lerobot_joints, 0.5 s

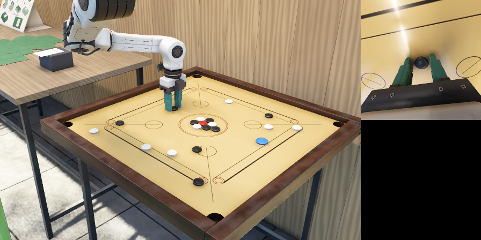R joints -81 64 103 90 -63 -79 73, 719 211 14, 0 0 -100, 100 4 0, 40. Torso joints 432. Base. Camera -151 -767 626, 60 65 -46, 73 -68 0
{"j1.pos": -81.2, "j2.pos": 63.6, "j3.pos": 102.6, "j4.pos": 89.7, "j5.pos": -63.1, "j6.pos": -78.6, "j7.pos": 73.4, "grip.pos": 43, "t1.pos": 431.6, "forward.pos": 0.0, "left.pos": 0.0, "turn_left.pos": 0.0}

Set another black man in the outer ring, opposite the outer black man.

{"j1.pos": -81.2, "j2.pos": 63.6, "j3.pos": 102.5, "j4.pos": 89.7, "j5.pos": -63.1, "j6.pos": -78.6, "j7.pos": 73.4, "grip.pos": 28, "t1.pos": 431.6, "forward.pos": 0.0, "left.pos": 0.0, "turn_left.pos": 0.0}
